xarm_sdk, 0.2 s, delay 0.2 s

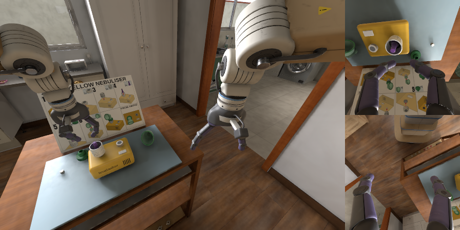R 386 -134 203, 0 0 -100, 0 100 0, 126, tips 0 -74 146, 0 74 147. L 460 320 171, 15 7 -99, -46 89 -1, 30, tips 0 24 146, 0 -22 147. Base. Camera 116 1 511, 82 0 -58, 1 -100 0
right.set_servo_cartesian([386.3, -134.3, 202.5, -179.9, -0.1, 180.0])
right.set_gripper_position(850)
right.move_thumb(0.0, -74.4, 146.1)
right.move_index(0.0, 73.6, 146.7)
left.set_servo_cartesian([460.2, 319.9, 170.7, -179.4, 9.5, -152.5])
left.set_gripper_position(204)
left.move_thumb(0.0, 24.5, 145.8)
left.move_index(0.0, -22.4, 146.6)
base.move(0.0, 0.0, 0.0)

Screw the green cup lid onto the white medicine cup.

right.set_servo_cartesian([387.1, -133.6, 202.2, -179.9, -0.1, 180.0])
left.set_servo_cartesian([488.7, 389.5, 113.0, -179.9, 2.1, -126.7])
left.set_gripper_position(427)
left.move_thumb(0.0, 41.1, 145.8)
left.move_index(0.0, -39.6, 146.5)
base.move(0.2, -0.1, 0.0)
